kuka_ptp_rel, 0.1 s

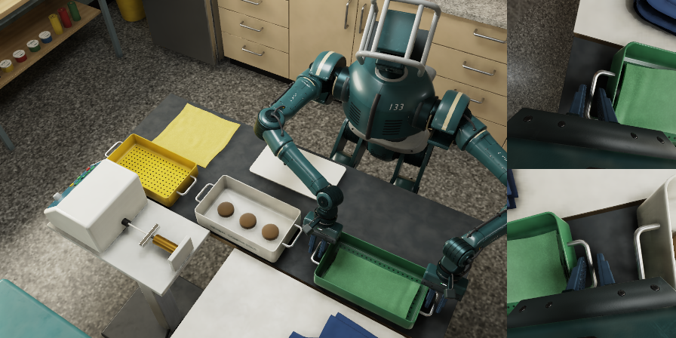R joints 96 9 -105 81 -102 71 -105, 546 15 42, 34 1 -94, 2 -100 0, 21. L joints 76 66 -78 94 74 -72 30, 538 385 42, 34 1 -94, 2 -100 -1, 21. Torso joints 299. Base. Camera 1276 324 1420, -51 -37 -77, -52 85 -6

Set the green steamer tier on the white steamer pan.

; hold
